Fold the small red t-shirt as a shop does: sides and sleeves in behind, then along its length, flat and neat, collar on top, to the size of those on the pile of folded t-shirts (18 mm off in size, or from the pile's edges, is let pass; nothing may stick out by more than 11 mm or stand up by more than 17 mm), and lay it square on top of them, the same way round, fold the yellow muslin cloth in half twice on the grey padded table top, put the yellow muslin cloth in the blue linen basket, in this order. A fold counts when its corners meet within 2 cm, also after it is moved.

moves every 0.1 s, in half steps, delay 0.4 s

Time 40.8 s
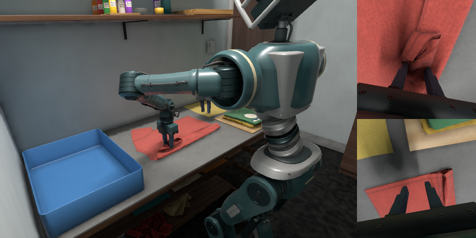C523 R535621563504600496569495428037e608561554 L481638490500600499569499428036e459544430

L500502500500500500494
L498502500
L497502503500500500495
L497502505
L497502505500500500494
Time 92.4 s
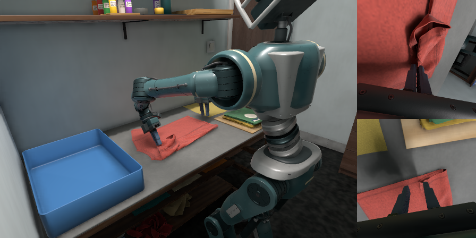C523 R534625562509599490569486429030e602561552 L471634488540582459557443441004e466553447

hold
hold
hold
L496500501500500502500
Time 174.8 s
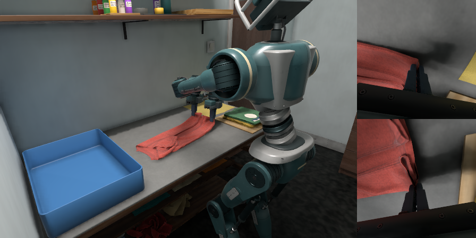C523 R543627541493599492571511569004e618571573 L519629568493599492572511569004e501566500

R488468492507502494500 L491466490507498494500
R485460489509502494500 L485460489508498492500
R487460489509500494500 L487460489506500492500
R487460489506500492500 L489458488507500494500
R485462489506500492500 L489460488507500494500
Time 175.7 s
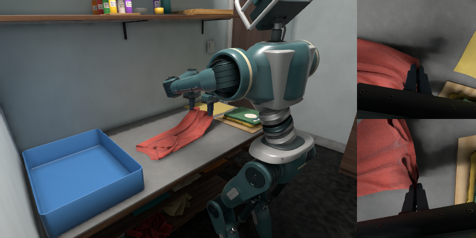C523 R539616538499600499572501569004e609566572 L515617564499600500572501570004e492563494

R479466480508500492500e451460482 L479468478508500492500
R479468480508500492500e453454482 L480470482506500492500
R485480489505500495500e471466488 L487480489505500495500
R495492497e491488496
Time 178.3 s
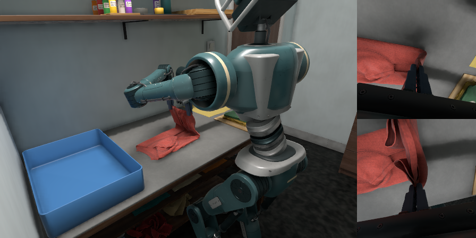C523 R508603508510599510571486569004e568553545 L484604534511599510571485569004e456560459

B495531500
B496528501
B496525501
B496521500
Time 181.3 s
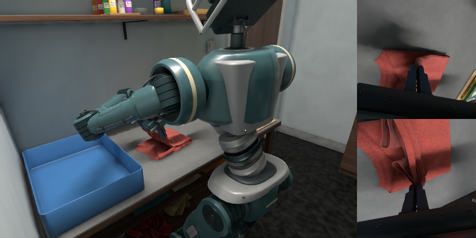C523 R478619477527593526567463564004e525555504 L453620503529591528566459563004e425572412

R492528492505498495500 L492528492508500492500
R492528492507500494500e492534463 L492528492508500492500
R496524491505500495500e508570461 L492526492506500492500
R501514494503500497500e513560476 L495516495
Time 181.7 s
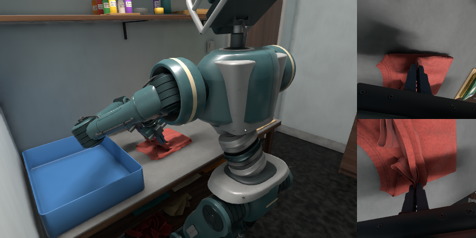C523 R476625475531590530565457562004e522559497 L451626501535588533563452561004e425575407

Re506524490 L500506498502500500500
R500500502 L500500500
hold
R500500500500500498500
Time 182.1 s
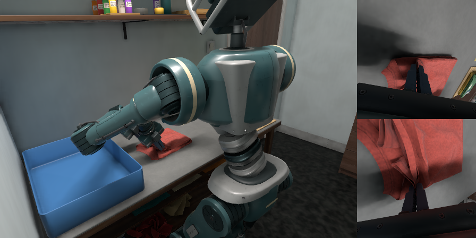C523 R474631473534588533563453561004e521568490 L449632499540583538560445558004e426578403

hold
hold
hold
hold
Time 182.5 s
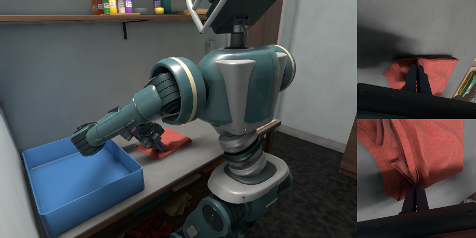C523 R474631473534588534563452561004e522571488 L449633498540583539560444557004e426579402

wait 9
R498502498498500502500 L500502498498500500500
R497506497497500503500 L497504497
R497506495497500503500 L497504497497500503500
R496506493497500503500 L497504495497500503500
R496506493497500505500 L499504496497500503500
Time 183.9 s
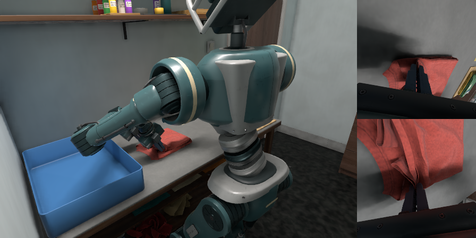C523 R474631473535588533563452561004e522571488 L449633498540583539560444558004e426578402

R497506495495500505500 L497504495497500503500
R497506495495500503500 L497504495497500503500
R497506495497500503500 L497504495497500503500
hold
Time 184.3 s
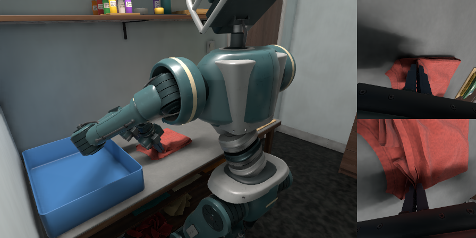C523 R473632472532589531564455562004e522571488 L448634498538585537561447559004e426578402

hold
hold
hold
hold
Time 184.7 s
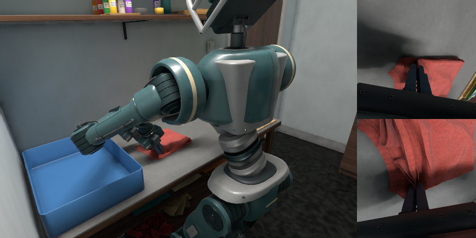C523 R473634471530591528565459563004e523572489 L448635497537586535562450560004e426578403

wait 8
R500500500493500506500 L500500500492498508500
R502500498488500511500 L502500500484498518500
R502500500485500514500 L502500502482500520500
R502500498485500516500 L500500500480500521500
R502500498487502515500 L498500500480500521500
R502500498487500513510 L498500498482500520510
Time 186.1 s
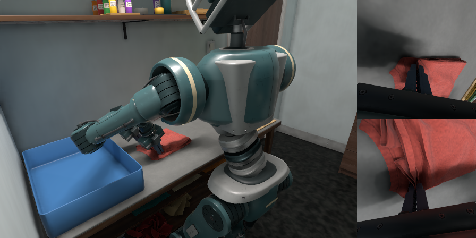C523 R473633471527593526567463565004e524572490 L448635496533589531564455563004e426577404

R499500494490500509506 L497500497489500513505
R494500493495500505511 L495500497493500506507
R492500492497500503500 L493500495497500503500
R494500493497500503516 L495500495497500503513
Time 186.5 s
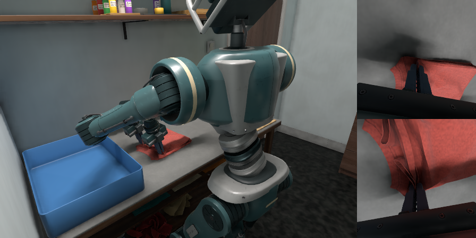C523 R473633470516598515570478568004e529575498 L448635496518597517570475567004e426575412

R494500493 L494500493497500503500
R494502493498500502509 L495500495497500503507
R494502491497500503500 L493500495497500503500
R494500491497500505510 L495500495497500505508
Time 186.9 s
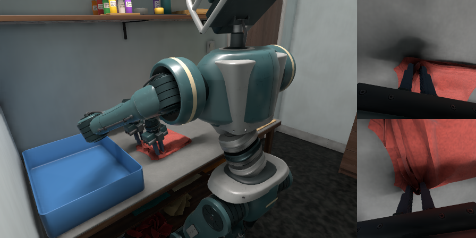C523 R472633469512599511571484569022e531576500 L447635495513598513571482569020e427574414

R494500493497500505500 L495500495
R494500493497500503509 L495500495497500503508
R494500493 L493500495497500503500
R494500493497500503500 L495500495497500503500
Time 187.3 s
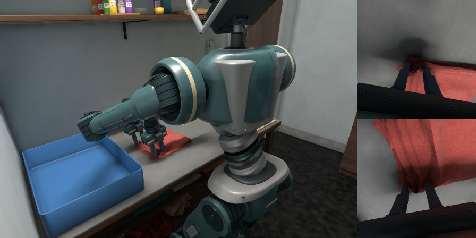C523 R471633467510599509571487569039e531576499 L445635494510599510571486569034e426573415

R497504495 L495504497
R500506498 L498508500
R500508500 L500510500
R500510500 L500508500
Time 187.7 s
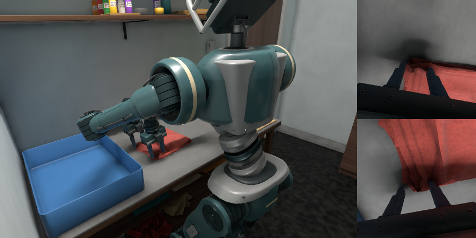C523 R469633466508599507571489569053e531576499 L444635493508599508571489569046e426573415

R502510500 L500508500498500502500
R502508498 L500508500
R500506500
L500502500
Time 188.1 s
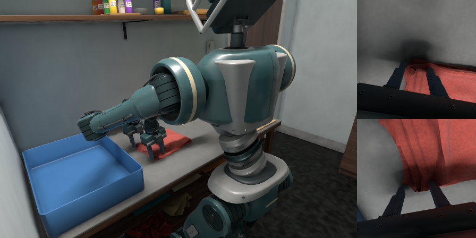C523 R469635465507600506572491569053e531577498 L444636493507599507571490569046e426573415

hold
hold
hold
R500502500 L500504502
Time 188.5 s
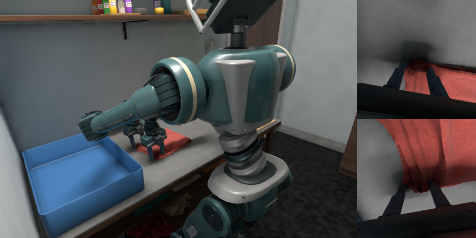C523 R469636465507600506572491569053e532578498 L443637493506600506571491569046e427573416

R500504500 L500506502
R500506500 L500506500
R500506500 L500506500
R502506500 L500506500
R502506502 L502506500
R500506502
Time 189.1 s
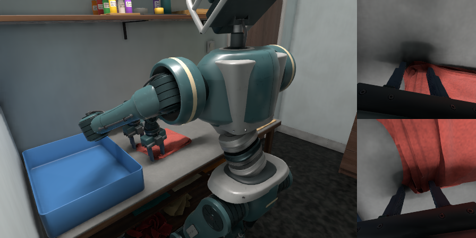C523 R469637465507600506572491569053e532578498 L444638493506600507571491569046e427574416

L500506500
hold
hold
R500506500
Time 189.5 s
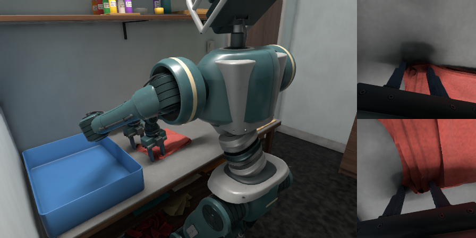C523 R469638465507600506572491569052e532579498 L444639493506600507571491569046e427574416

L500506500
hold
hold
hold
L500506500
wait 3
R502506502498500500496 L502508500500500498497
R503506503500500500500 L502508502502500498500
R503504503500500500496 L502506502502500498496
R503506503502500498500 L502506502502500498500
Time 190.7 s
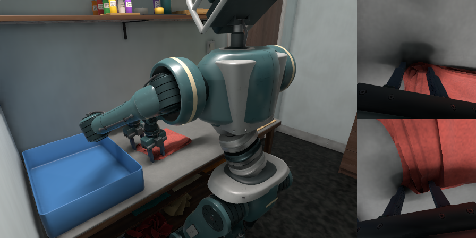C523 R469638465507600507572490569053e532579497 L444639493507600507571491569046e427574416

R503506503502500498495 L500506502502500498497
R503504503502500498500 L502506502502500498500
R503506503502500498496 L502506502502500498496
R503506503502500498500 L502506502502500498500
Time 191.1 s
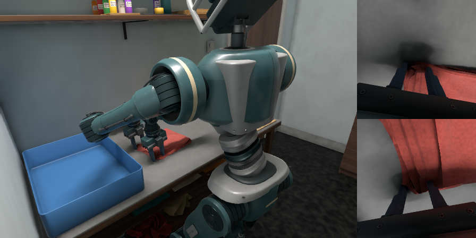C523 R470638465507599507571490569045e532579498 L444639494508599508571488569039e427574415

R505504503502500498496 L500508502502500498497
R505504505501500496500 L502506502502500498500
R503504503501500496496 L502506502502500498496
R503506503503500497500 L502506502502500498500
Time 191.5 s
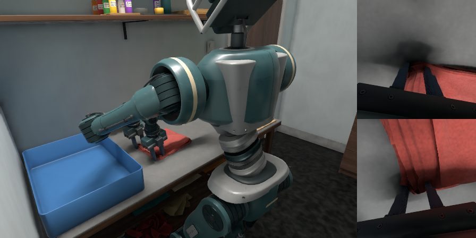C523 R470638466509599509571487569037e531578497 L445639494510599510571485569033e427575415

R503506503502500498495 L502506500502500498497
R505504505502502498500 L502508502502500498500
R505504505502502498496 L500508502502500498496
R505506505503500495500 L502506502502500498500
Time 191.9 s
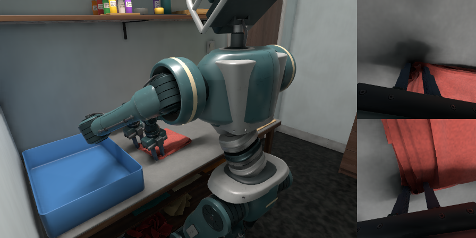C523 R471638467511599511571484569030e531578497 L445639495512599512571483569027e427575414

R503506505503500495495 L502506502502500498496
R503504505 L502506502502500498500
R505504503502500498495 L502506502502500498495
R505506505503500495500 L502506502503500497500
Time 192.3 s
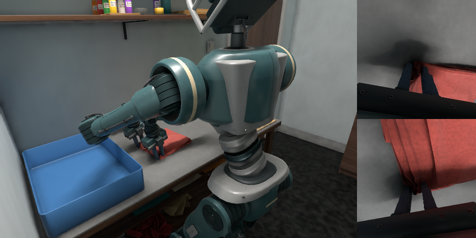C523 R472638467513598513571481568022e530578496 L446639495515598514570480568021e427575414

R506506507503500495493 L503506503503500497493
R510502508503500495493 L506504507503500495493
R510504508 L508506506502500498495
L505506503500500500495
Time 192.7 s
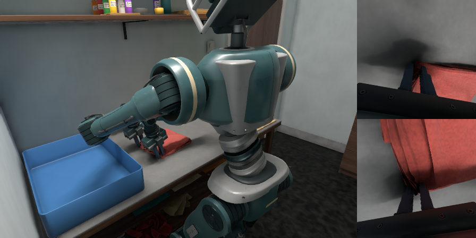C523 R472638468515598515571479568015e530577496 L446639496516597516570477568015e427576413

hold
L500506502
hold
hold
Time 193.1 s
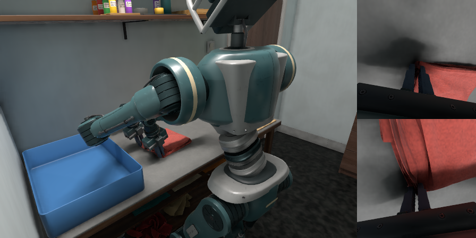C523 R473637469517597517570475567007e529577496 L447639497519597518569474567008e427576413

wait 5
R503500503 L500500502
R503494503502500498500 L500494502
R503490503 L500490502
R502486502500500498500 L500486502
R503482503500500498500 L501484504502502500500
R503480503 L501480504
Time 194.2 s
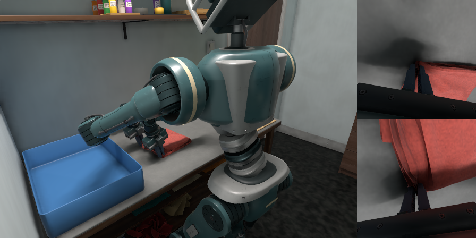C523 R473637469518597517570475567007e530577496 L447638497518597518569474567007e427576413

R503480503 L501478504500500500500
R502480502 L503478503
R502480502e498486509 L503480503
R503480503e497480513 L503480503
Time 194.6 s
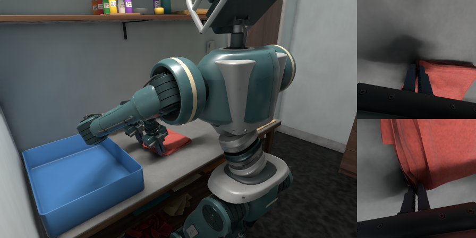C523 R474634470519597518569474567007e529576497 L448635497519597518570474567007e427575413

R501478504e497478513 L503480503
R501480504e496480511 L503480503
R502488502
L500496500
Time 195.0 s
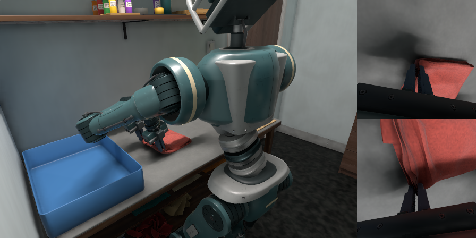C523 R475629470519597518569474567007e529574499 L448630498519597518570474567007e426573413

hold
hold
hold
hold
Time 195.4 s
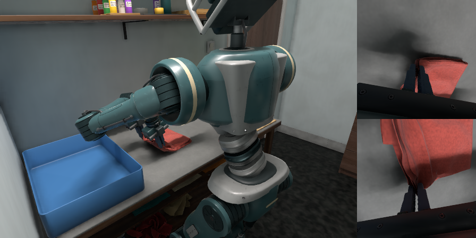C523 R475625471519596518569474567007e529570501 L449627498519597518570474567007e425572414

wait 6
R500490502498500502500 L500490502
R503480505e504480516 L503482505498500502500
R506476507498502502500e503468522 L506474507
R506474509497502503500e503470522 L508474506498500502500
R506470509497500503500e507472523 L508470508497500503500
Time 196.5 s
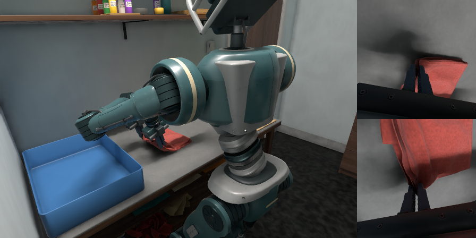C523 R475625471519597518569474567007e529570501 L449627498519597518570474567007e425572414

R508468508497500503500e507468523 L509468510
R511466512497500503500e510470524 L511466512497498503500
R511464514497500503500e513464528 L513464513
R516462515497500503500e515458529 L515464513497500503500
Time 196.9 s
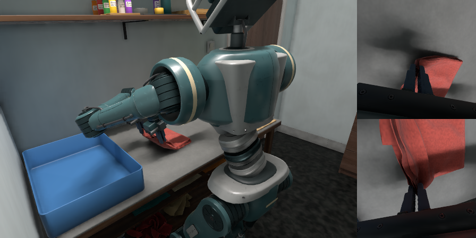C523 R476620472517597516570477567007e530565505 L450621500517597516570476567007e425570416

R518462514497500503500 L518462514497500503500
R520462516497500503500 L520462518497500505500
R523462519497502503500 L523462521497500505500
R524462523495502505500e532472532 L524462523495500503500
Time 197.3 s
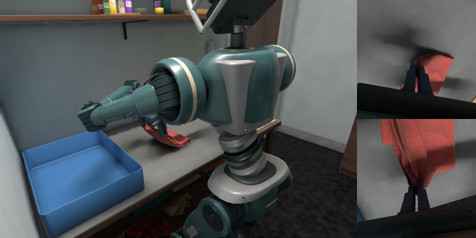C523 R479612475514598514570480568007e532557511 L453613502515598514570479568007e426567421

R526466525495500505500e534458533 L526466523495500503500
R529468528497500503500e538464532 L531468526497500505500
R531470530497500503500 L533470529497500505500
R534474531495500503500 L534474533495500505500
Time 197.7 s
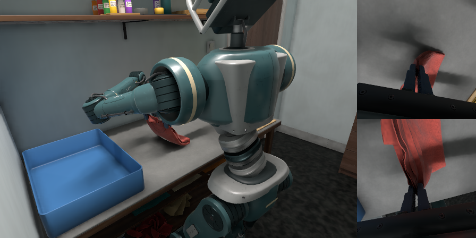C523 R484603479512599511571484568007e537552517 L457605506512599511571484569007e428563428

R536478533495500503500 L537478535495500505500
R541478534495500503500 L539478534497500505500
R542476533495500505500 L540478532497500503500
R545474529495496505500 L541474528495496503500
